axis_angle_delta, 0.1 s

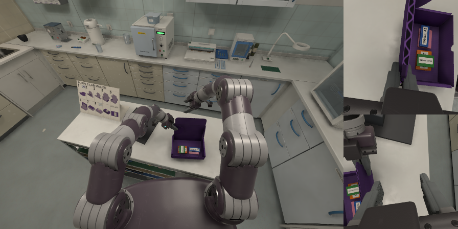R 592 -139 331, 30 46 -84, 95 -15 27, 66. L 525 -68 183, -6 -60 -80, -98 17 -5, 8. Base. Camera 20 -6 955, 63 -4 -77, -7 -100 0

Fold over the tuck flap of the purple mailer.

right position: 0.0 0.2 -2.8; rotation: 0.02 0.06 1.00 1.0
left position: 0.0 0.0 0.0; rotation: 0.37 -0.72 0.58 0.2; gripper: 0.8
base: 0.0 0.0 0.0
